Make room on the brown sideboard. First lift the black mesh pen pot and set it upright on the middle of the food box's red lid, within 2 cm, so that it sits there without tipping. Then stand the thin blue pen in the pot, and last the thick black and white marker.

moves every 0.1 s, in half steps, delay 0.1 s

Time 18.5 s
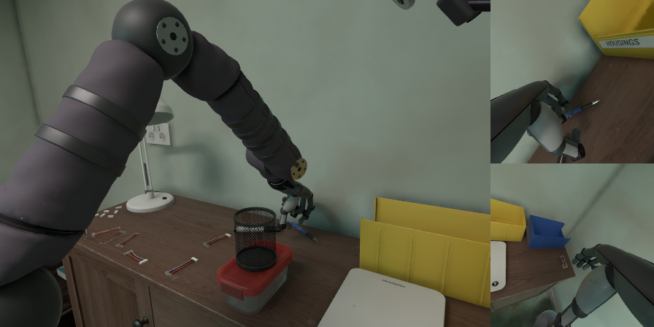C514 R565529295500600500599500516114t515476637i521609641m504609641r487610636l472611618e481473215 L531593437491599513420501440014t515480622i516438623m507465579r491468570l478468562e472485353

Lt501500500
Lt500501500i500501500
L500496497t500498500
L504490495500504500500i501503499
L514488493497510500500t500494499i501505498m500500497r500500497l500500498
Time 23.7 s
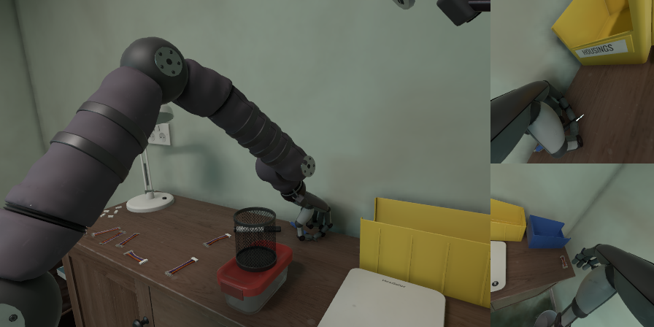C514 R565529295500600500599500516114t515476637i521609641m504609641r487610636l472611618e481473215 L543602434497600507407500463000t517469621i517450623m507465568r491466560l478466554e467493370

L500494497
L497482497498500499500m500498499r500498499l499499499
L497466497495500496500
L493442496489498491500
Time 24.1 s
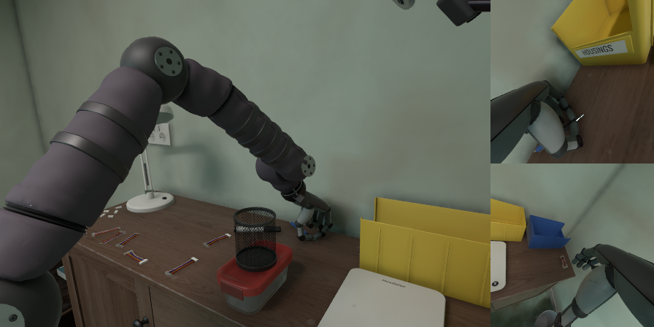C514 R565529295500600500599500516114t515476637i521609641m504609641r487610636l472611618e481473215 L543600434498600506407500463000t517469621i517451623m507462566r491464558l477465552e466492370

L489420494480496486500
L480400489471494482500
L474384481464494478500
L464376471458494476500
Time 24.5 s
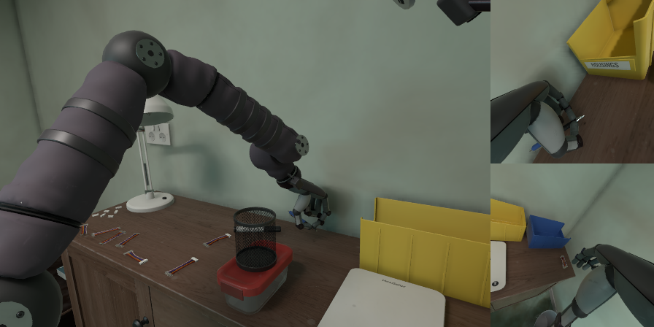C514 R565529295500600500599500516114t515476637i521609641m504609641r487610636l472611618e481473215 L541589432505600495408502461000t517469621i517451623m507462566r491463557l477465552e456489371

L458374460456494474500
L450376451456492474500
L442378445455492473500
L437384438455492473500
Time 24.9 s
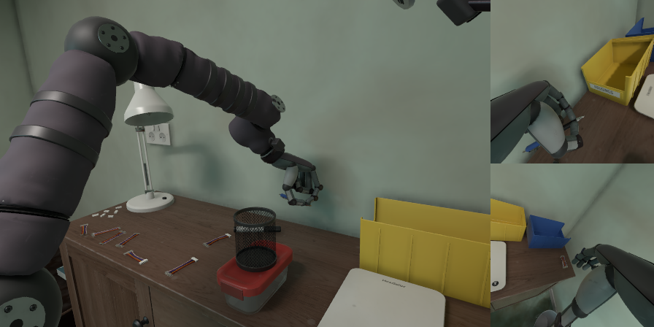C514 R565529295500600500599500516114t515476637i521609641m504609641r487610636l472611618e481473215 L535569425519594473410505456000t517469621i517450623m507462566r491463557l477465552e444483367

L434388433455494473500
L431394430455494473500
L428400428455494473500
L426410426455492473500
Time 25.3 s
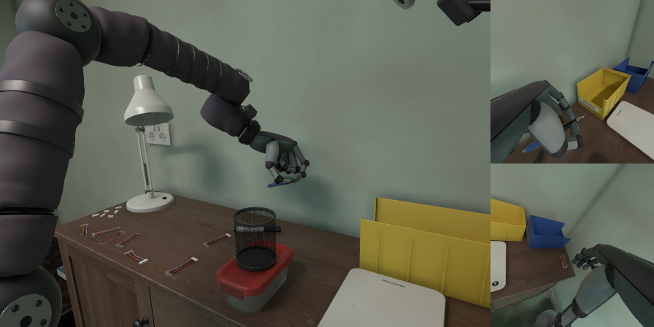C514 R565529295500600500599500516114t515476637i521609641m504609641r487610636l472611618e481473215 L526552414533581453413507451000t517469621i517450623m507462566r491463558l477465552e436477358

L427416425455492473500t500495499i501507496
L429424426453492475500
L432432429453494475500
L435442434453494475500
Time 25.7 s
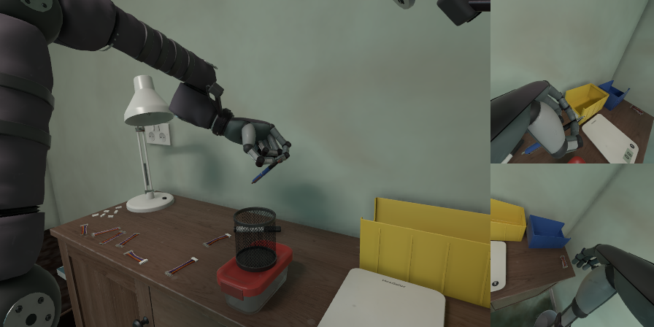C514 R565529295500600500599500516114t515476637i521609641m504609641r487610636l472611618e481473215 L514536400548559435417506444000t517469622i517451623m507462566r491463557l477465552e430473348

L439454439455492473500
L446464446455492473500
L454474455455492473500
L464484462456494474500
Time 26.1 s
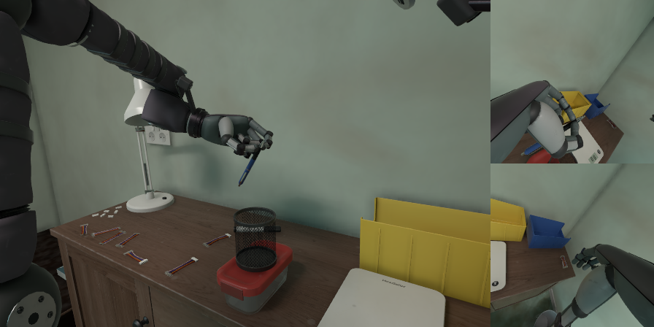C514 R565529295500600500599500516114t515476637i521609641m504609641r487610636l472611618e481473215 L506528391558534426421504439000t517469622i517451623m507462566r491463557l477465552e427471342

L472494472459494477500
L481498479467496481500
L487502487476496485500
hold
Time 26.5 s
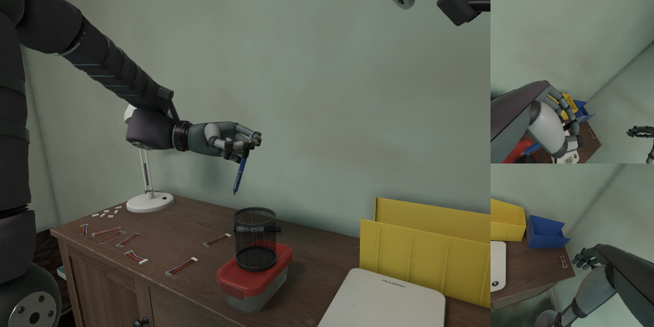C514 R565529295500600500599500516114t515476637i521609641m504609641r487610636l472611618e481473215 L503527387563512423423500437000t517469622i517451623m507462566r491463557l477465552e426471343

hold
hold
L497498497498500499500
hold
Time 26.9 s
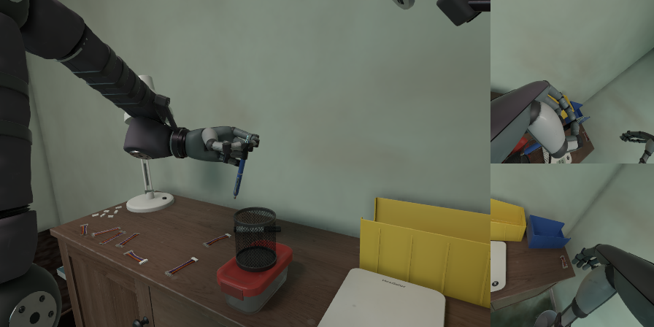C514 R565529295500600500599500516114t515476637i521609641m504609641r487610636l472611618e481473215 L503527387564509423423500436000t517469622i517451623m507462566r491463557l477465552e427471344

hold
L500498497498500496500
L499500494495500493500
L499500494490500484500
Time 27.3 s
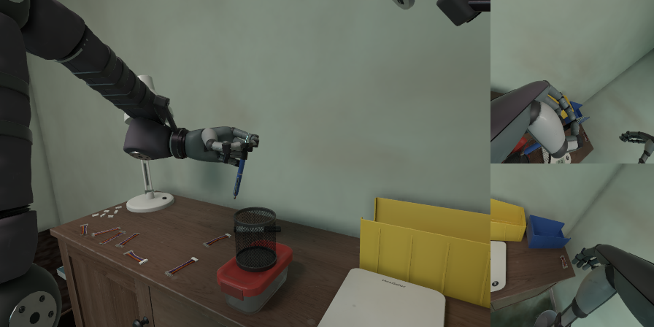C514 R565529295500600500599500516114t515476637i521609641m504609641r487610636l472611618e481473215 L503527387564508423423500436000t517469622i517451623m507462566r491463557l477465552e427472345

L499502492483500476500
L499504492479500469500
L499508489477500465500
L499520489477500468500
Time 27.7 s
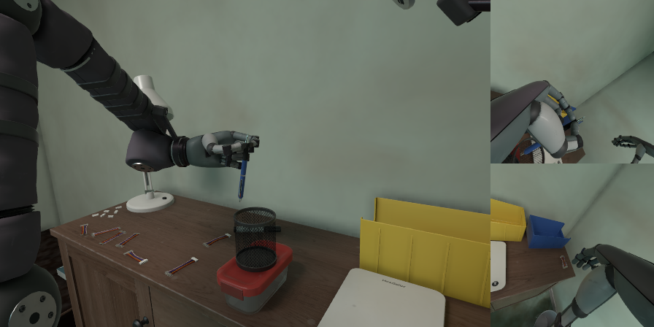C514 R565529295500600500599500516114t515476637i521609641m504609641r487610636l472611618e481473215 L503527386564493423423504436000t517469622i517451623m507462566r491463557l477465552e428474351

L499534492482500472500
L497554497487500481500
L495570503
L492582509497500495500
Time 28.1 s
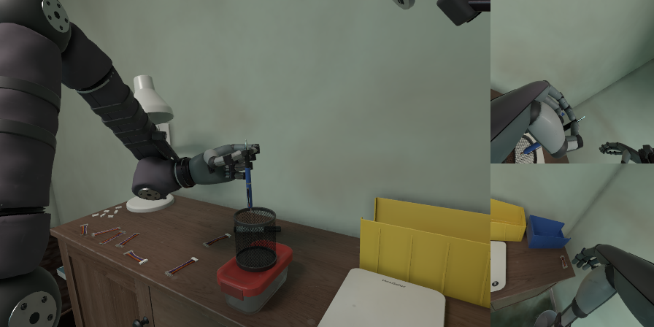C514 R565529295500600500599500516114t515476637i521609641m504609641r487610636l472611618e481473215 L503532385562476425424509435000t517469622i517451623m507462566r491463557l477465552e432479362

L491586514
L491580514
L491570511
L493554505
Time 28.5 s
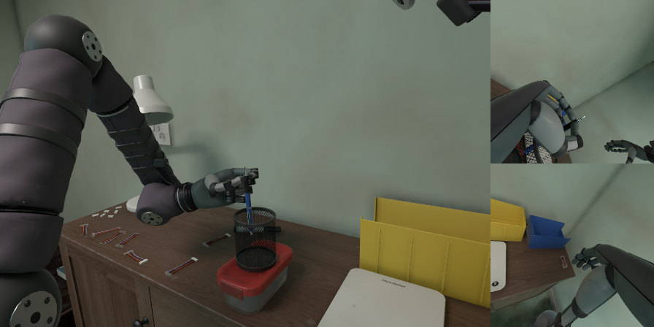C514 R565529295500600500599500516114t515476637i521609641m504609641r487610636l472611618e481473215 L502545387561474425424509435000t517469622i517451623m507462566r491463557l477465552e436487374

L496542502t499496499i501505497
L498528499t500499500i501502499
L500516497t500501500i500499500
L500508497t500503500i499497500
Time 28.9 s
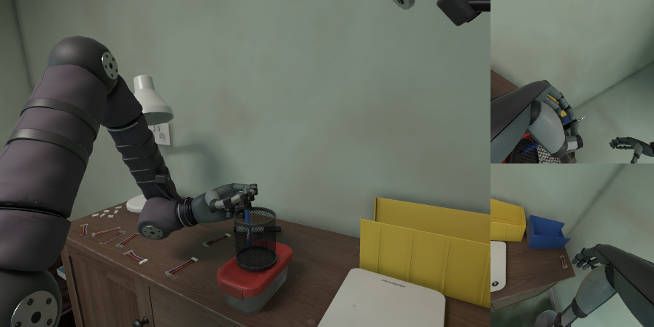C514 R565529295500600500599500516114t515476637i521609641m504609641r487610636l472611618e481473215 L501552388561474425424509435000t517470622i518451623m507462566r491463557l477465552e437491378

Lt500506501i499495500
Lt499509501i498488500m500502506r500502505l501502505
Lt499506500m500503509r500504508l501503507
Lm500502509r500504508l501503507
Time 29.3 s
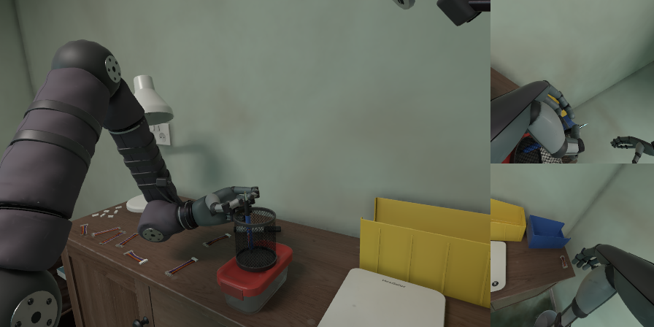C514 R565529295500600500599500516114t515476637i521609641m504609641r487610636l472611618e481473215 L501553388561475425424509435011t516478623i516441623m507464570r491465561l477466555e437491378

Li500498500m500501507r500502506l500501505
Lr500500504l500500503
Lm500500503r500500503l500500502
L496494499
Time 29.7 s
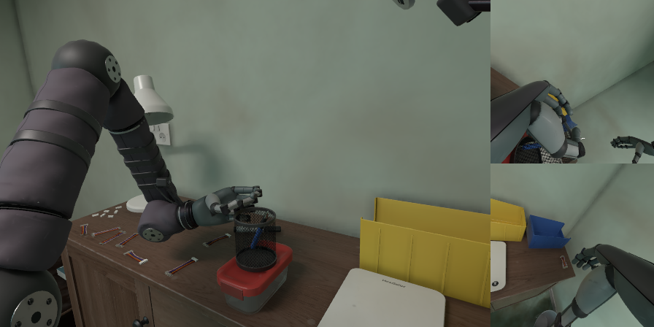C514 R565529295500600500599500516114t515476637i521609641m504609641r487610636l472611618e481473215 L501553388561475425424509435013t516479622i516437623m507465578r491468569l478468561e437491378

L493486502l500500501
L489474507
L484458513502500504500
L482446519504498508500t499505500i499495500
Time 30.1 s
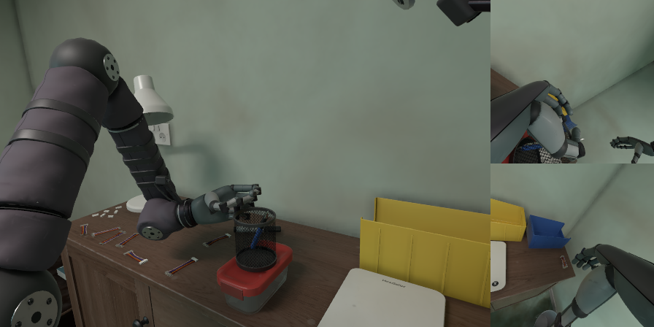C514 R565529295500600500599500516114t515476637i521609641m504609641r487610636l472611618e481473215 L500550389561475425424509435013t516479622i516437623m507465580r491468570l478468563e436489376

L482442522509496515500
L485450521512494523500
L491464521517492532500
L496480520519490539500
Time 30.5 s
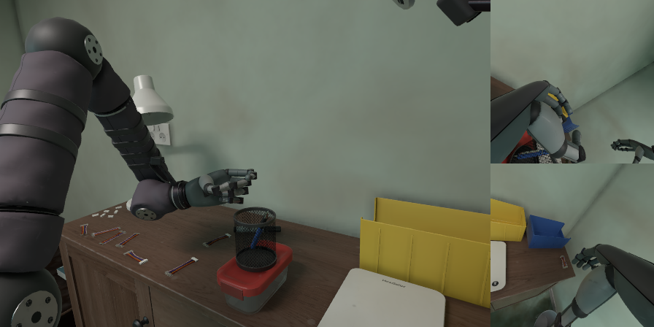C514 R565529295500600500599500516114t515476637i521609641m504609641r487610636l472611618e481473215 L498543393565484425425505434020t515484622i515433623m507465580r491468570l478468563e433482367

L502492523521488543500
L507502526523486545500
L510508532523486545500
L512514536523488545500
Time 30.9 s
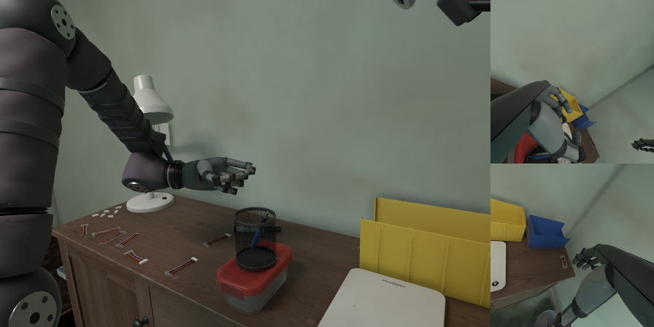C514 R565529295500600500599500516114t515476637i521609641m504609641r487610636l472611618e481473215 L499544397570508429429496429020t515484622i515432623m507465580r491468570l478468563e430476356

L514520540522488546500
L517524542522488546500
L520528548524488546500
L522532549524488546500
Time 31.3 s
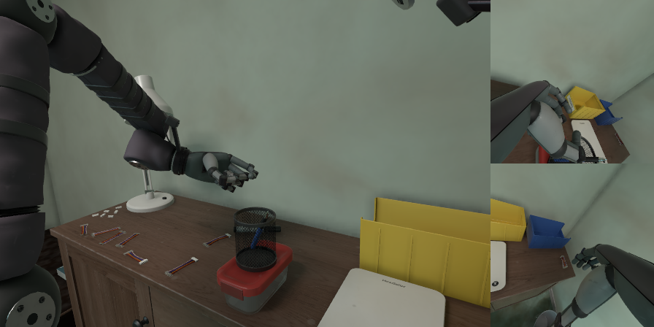C514 R565529295500600500599500516114t515476637i521609641m504609641r487610636l472611618e481473215 L502549404569534436436487424020t515484622i515432623m507465580r491468570l478468563e429474351

L522536555524486546500
L524538556524486546500
L526542557524486546500
L526544557524488546500
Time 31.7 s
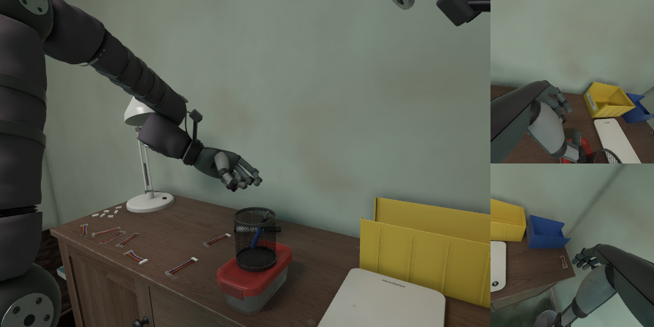C514 R565529295500600500599500516114t515476637i521609641m504609641r487610636l472611618e481473215 L505557414561558446445482418020t515484622i515432623m507465580r491468570l478468563e430474351

L527548558523488545500
L527548558523488545500
L528552557524488546500
L528550557524488546500
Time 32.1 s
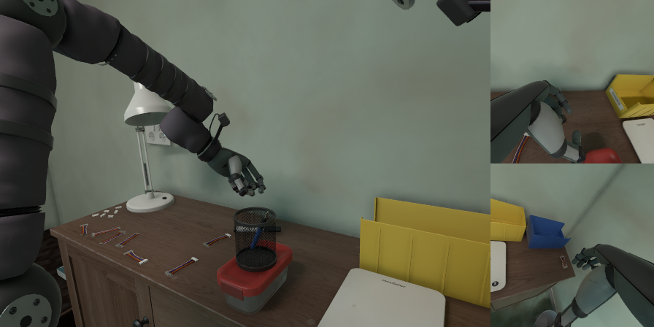C514 R565529295500600500599500516114t515476637i521609641m504609641r487610636l472611618e481473215 L508566424547578458456479413020t515484622i515432623m507465580r491468570l478468563e433475355

L529550553524488543500
L532550549524488543500
L532552547524488543500
L530552545524488543500
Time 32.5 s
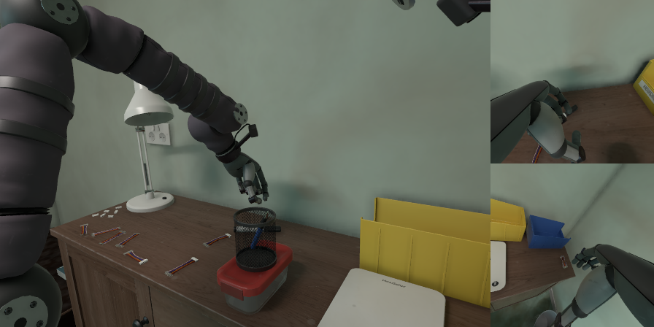C514 R565529295500600500599500516114t515476637i521609641m504609641r487610636l472611618e481473215 L512576435525593472468481407020t515484622i515432623m507465580r491468570l478468563e439478360

L528552541524488546500e568526530
L525552539524488546500
L520550535526486547500
L519546531526486547500
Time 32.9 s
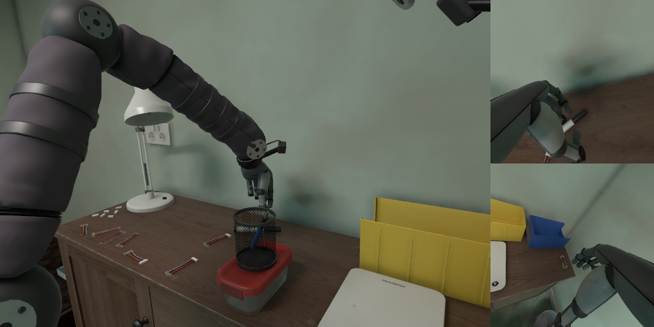C514 R565529295500600500599500516114t515476637i521609641m504609641r487610636l472611618e481473215 L516584441506598483476485404020t515484622i515432623m507465580r491468570l478468563e450483365

L515542525524486546500
L515538520524488546500
L511534515523490542500
L511528509519490536500
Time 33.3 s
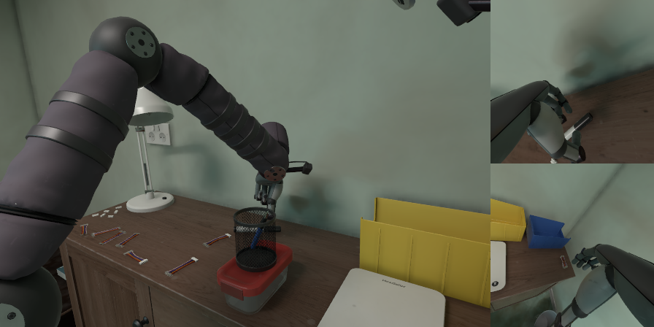C514 R565529295500600500599500516114t515476637i521609641m504609641r487610636l472611618e481473215 L517591447481598496486493401020t515484622i515432623m507465580r491468570l478468563e463489368

L506518505514492527500
L504510501510494519500
hold
hold
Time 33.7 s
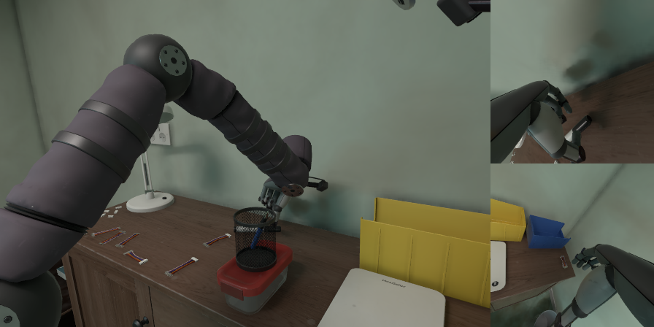C514 R565529295500600500599500516114t515476637i521609641m504609641r487610636l472611618e481473215 L518594448467594502491499400020t515484622i515432623m507465580r491468570l478468563e470493368

hold
hold
L497502497
L497508497
L497516497
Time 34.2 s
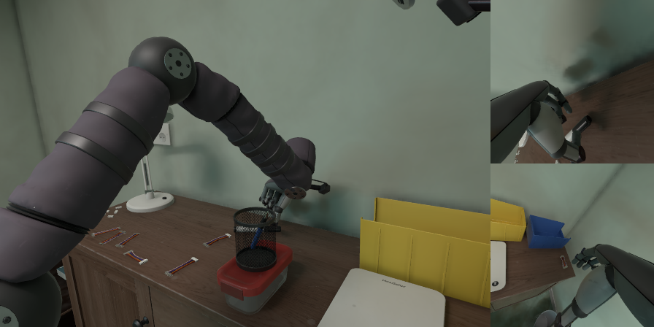C514 R565529295500600500599500516114t515476637i521609641m504609641r487610636l472611618e481473215 L518594448466594503491500400020t515484622i515432623m507465580r491468570l478468563e470493368

L497522497500502500500
L495528496
L495530496t501495500i501506500
L495524496
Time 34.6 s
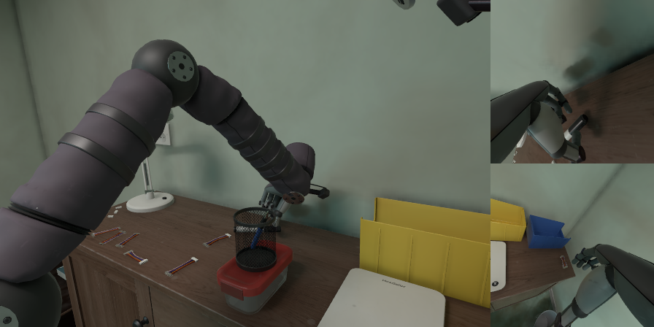C514 R565529295500600500599500516114t515476637i521609641m504609641r487610636l472611618e481473215 L517598448465594503491500400020t515484622i515433623m507465580r491468570l478468563e472495369

L497516497i501506500
Li501505500
Lt500499500i500505500
Lt500498500i500505500
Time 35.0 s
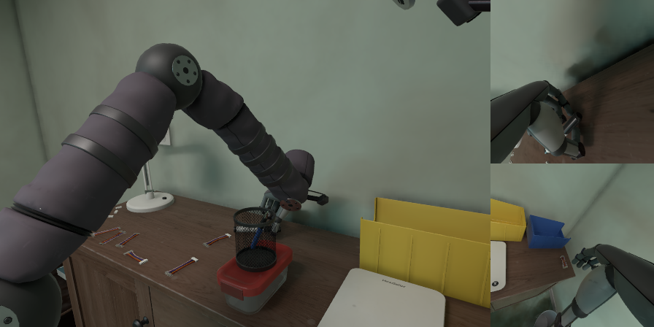C514 R565529295500600500599500516114t515476637i521609641m504609641r487610636l472611618e481473215 L517601448466594503491500400011t516479622i516441623m507465580r491468570l478468563e472495370

Lt500496500i500505500
Lt501495500i501505500
Lt500499499i500502499
Lt500497498i501504497m499500498r500500498l500500498
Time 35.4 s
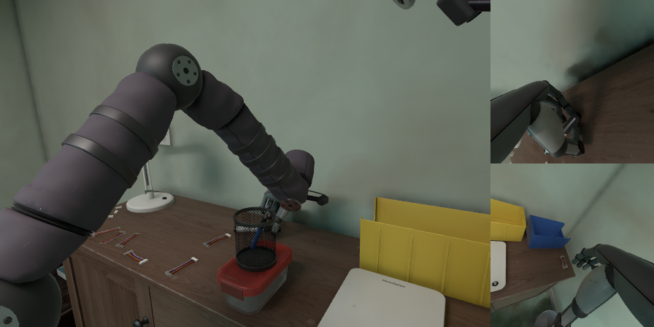C514 R565529295500600500599500516114t515476637i521609641m504609641r487610636l472611618e481473215 L517601448466594503491500400006t516476622i517444624m507465579r491468570l478468563e472495370

Lt500494497i501507495m500500496r500500496l500500497
Lt500496498i501505497m500500496
Lt500498500i500503500m500500496r500499496l500499497
Lm500500496r500499496l500499497
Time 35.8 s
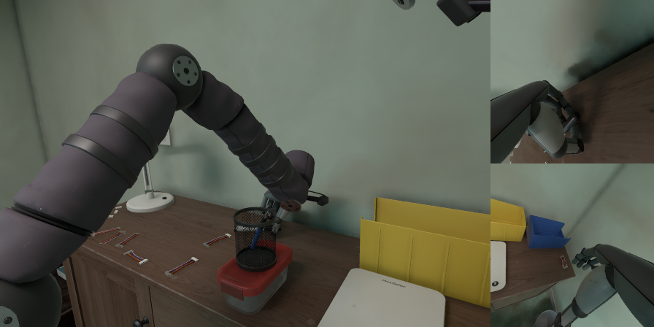C514 R565529295500600500599500516114t515476637i521609641m504609641r487610636l472611618e481473215 L517601448466594503491500400003t516474621i517446622m507465575r491468566l478468560e472496370

L498494499i501504499m500500496l500499497
L497486497500502497500m500500497r500499497l500499497
L498476496498502496500m500499497
L498464493495506491500
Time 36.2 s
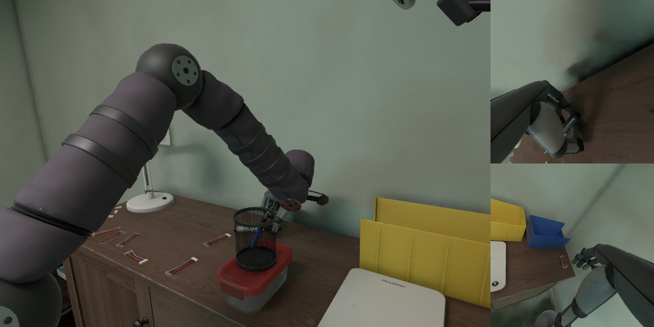C514 R565529295500600500599500516114t515476637i521609641m504609641r487610636l472611618e481473215 L517601448466594503490500400003t516474622i517446623m507465571r491466561l478466555e471495369

L496452489491510485500
L493442484485516480500
L490432474480522474500
L489422463479524469500
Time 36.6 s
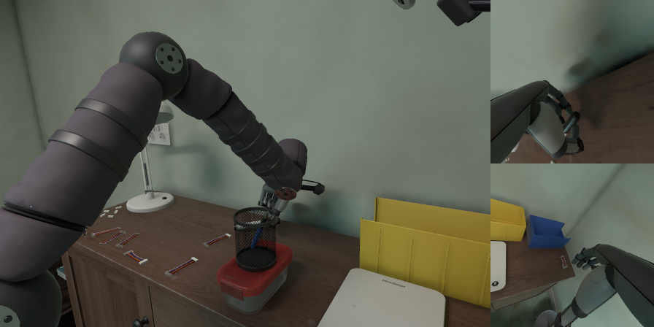C514 R565529295500600500599500516114t515476637i521609641m504609641r487610636l472611618e481473215 L517594446474597500484495401004t516474622i517446623m507464569r491466561l478466555e463489367

L488414451477526468500m500499500r500499499l500499499
L489406441478526467500t500498499i500505497m500499499
L486402432475526467500t501497499i501506497m500499498r500498498l499499498
L485398423475526467500t500496498i501507496m500499498
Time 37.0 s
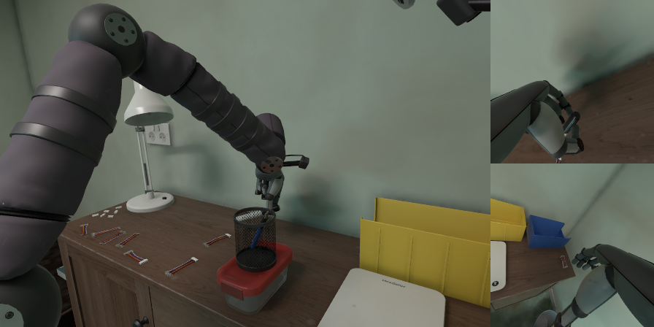C514 R565529295500600500599500516114t515476637i521609641m504609641r487610636l472611618e481473215 L516581438490599490469487406004t516473622i517446623m507463568r491465560l478465554e448480361

L486396419475526467500t500495498m500499498r500499498
L487394412477526468500i502508496
L487394409477526468500l500499499
L487396406477526468500
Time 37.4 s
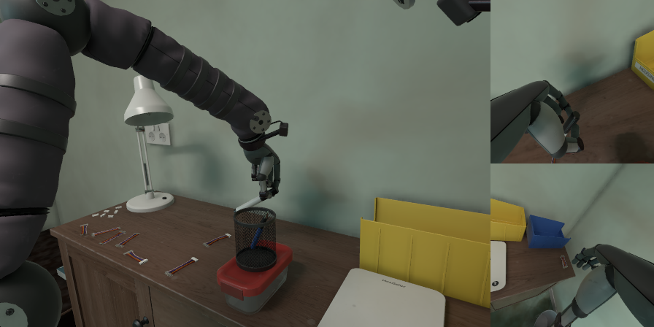C514 R565529295500600500599500516114t515476637i521609641m504609641r487610636l472611618e481473215 L515562423508597476451483414004t516473622i518446623m507462566r491464558l477465552e434474352

L488398405477526468500i501508496
L490404409476524470500
L489412416477522471500
L490426430481520476500
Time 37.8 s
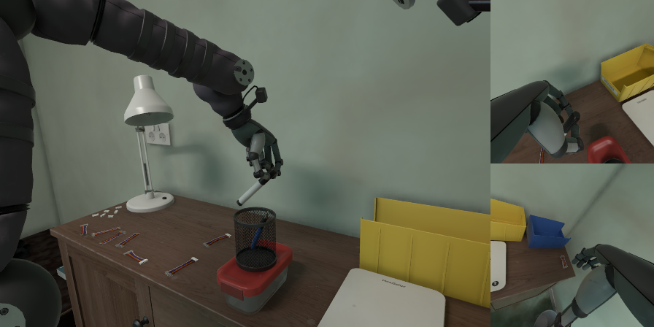C514 R565529295500600500599500516114t515476637i521609641m504609641r487610636l472611618e481473215 L514547408520591463437483424004t516473622i517446623m507462566r491464558l477464552e423472345

L492444447486516483500
L495464465490510490500
Lt500496498i501507497
Lt500499499i500505498
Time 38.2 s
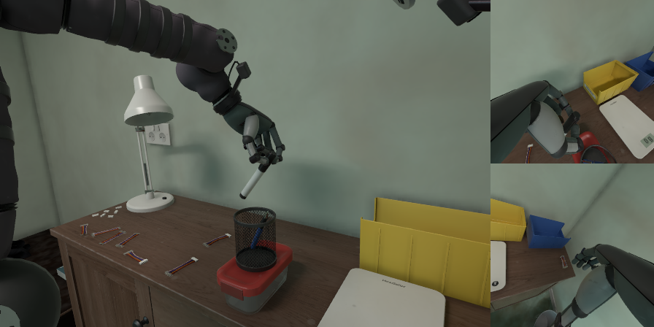C514 R565529295500600500599500516114t515476637i521609641m504609641r487610636l472611618e481473215 L513540401524587457431484429004t516473622i517446623m507462566r491464558l477464552e418472342

Lt500500499i500504498m500501501r500500501l500501501
L497498497r500501502
Lm500501502l500501502
hold
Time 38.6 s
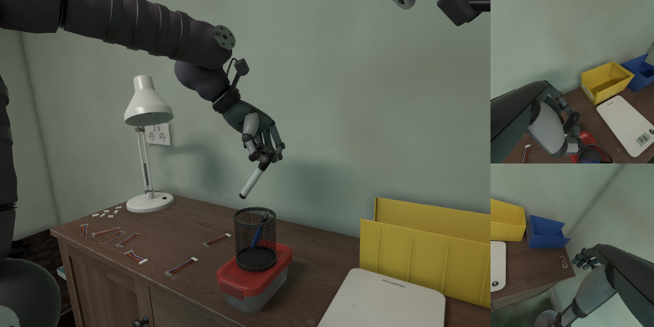C514 R565529295500600500599500516114t515476637i521609641m504609641r487610636l472611618e481473215 L513539401524586456431484430004t516474622i517446623m507463568r491465559l477465553e418472342

hold
L495492491497502497500
L491484480495506493500
L485470462490512487500
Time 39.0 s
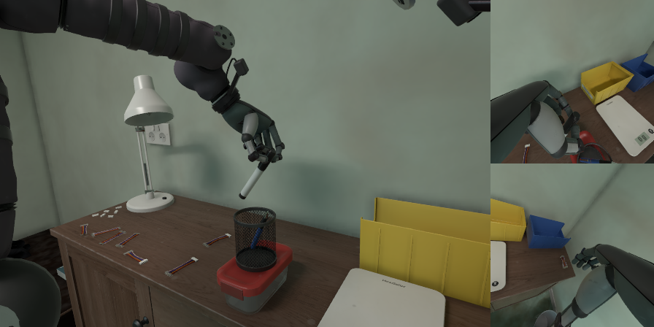C514 R565529295500600500599500516114t515476637i521609641m504609641r487610636l472611618e481473215 L513539400525586455430483431004t516474622i517446623m507463568r491465559l477465554e418472342

L478458445487516481500
L473450432482522472500
L470450426477526468500
L467456429475528464500t500498499
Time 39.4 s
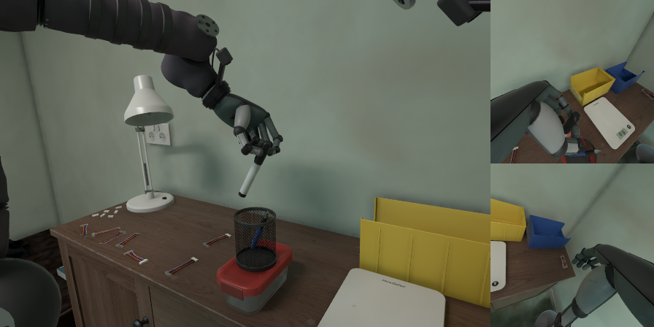C514 R565529295500600500599500516114t515476637i521609641m504609641r487610636l472611618e481473215 L510532390530578445421487440004t516474622i517446623m507463568r491465559l477465554e410473340

L468468438475528464500t500497499i501505498l500500499
L471486450475526467500m500499499r500499499
L476504463479524472500t500496498i501507497m500499498
L482528478484518479500t500496498r500499499l500499499
